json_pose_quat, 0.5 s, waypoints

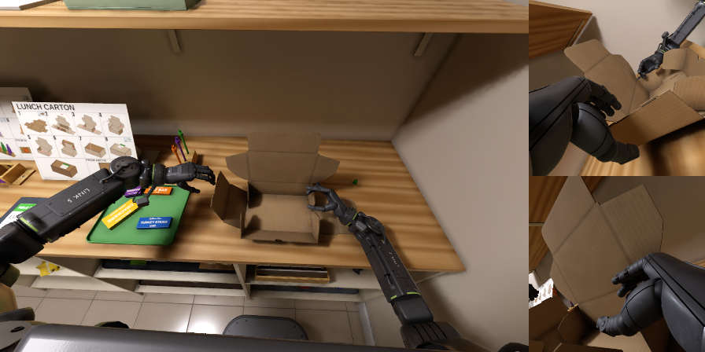R 493 -128 89, 3 99 -11, 92 1 40, 42, tips 12 13 105, 18 74 108, 3 61 106, -11 62 103, -32 104 71. L 482 210 147, 18 -48 -86, -24 83 -51, 50, tips 12 -8 105, 18 -71 106, 3 -70 106, -11 -71 102, -23 -71 93. Base. Head 3 50. Camera 127 6 631, 64 3 -77, 5 -100 0
{"right": {"position": [0.493, -0.128, 0.089], "rotation": [0.358, -0.419, -0.615, -0.565], "gripper": 0.042, "thumb": [0.012, 0.013, 0.105], "index": [0.018, 0.074, 0.108], "middle": [0.003, 0.061, 0.106], "ring": [-0.011, 0.062, 0.103], "little": [-0.032, 0.104, 0.071]}, "left": {"position": [0.482, 0.210, 0.147], "rotation": [0.057, -0.143, 0.954, -0.259], "gripper": 0.050, "thumb": [0.012, -0.008, 0.105], "index": [0.018, -0.071, 0.106], "middle": [0.003, -0.070, 0.106], "ring": [-0.011, -0.071, 0.102], "little": [-0.023, -0.071, 0.093]}, "base": [0.000, 0.000, 0.000], "head": [0.053, 0.872]}

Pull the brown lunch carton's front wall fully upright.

{"right": {"position": [0.493, -0.128, 0.084], "rotation": [0.365, -0.424, -0.609, -0.562], "index": [0.019, 0.074, 0.107], "middle": [0.003, 0.062, 0.106], "ring": [-0.013, 0.058, 0.102]}, "left": {"position": [0.479, 0.230, 0.095], "rotation": [0.037, -0.175, 0.946, -0.271], "thumb": [0.012, -0.009, 0.104], "index": [0.018, -0.070, 0.106], "ring": [-0.010, -0.071, 0.102], "little": [-0.023, -0.074, 0.092]}}
